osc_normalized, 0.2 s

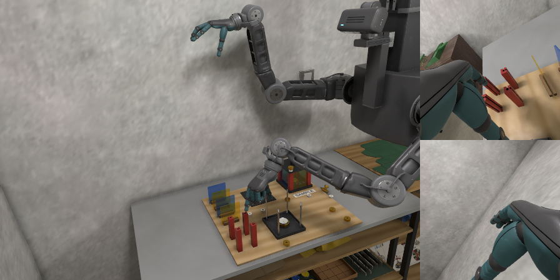R 666 -286 709, 59 -6 -80, 80 -7 59, 96, tips 15 -12 123, 21 106 124, 4 106 125, -13 107 122. L 624 29 158, 0 0 -100, -97 -25 0, 72, tips 16 12 123, 15 -106 124, 6 -44 74, -10 -41 66. Base. Camera 1028 877 830, -25 -88 -39, -94 32 -10

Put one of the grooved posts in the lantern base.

[0.000, 0.000, 0.000, 0.000, 0.000, 0.000, -1.00, 0.000, 0.000, 0.000, 0.000, 0.000, 0.000, 0.000, 0.000, 0.000, 0.000, 0.000, 0.000, 0.000, 0.000, 0.000, 0.000, 0.000, 0.000, -0.50, 0.000, 0.000, 0.000, 0.000, 0.000, 0.000, 0.000, 0.000, 0.000, 0.000, 0.000, 0.000, 0.315, 0.000, 0.000]
